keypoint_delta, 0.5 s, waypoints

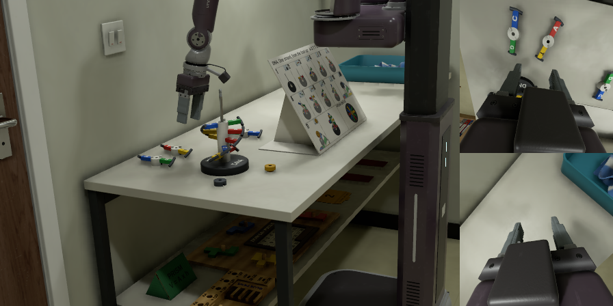R 428 346 2500, -23 80 55, 92 0 39, 60. L -139 428 1766, -20 98 1, 48 9 87, 60. Base. Camera 1350, -2 29 96, 100 6 0

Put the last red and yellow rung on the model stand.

R499500500 L428554551569497483530512511 B500500500
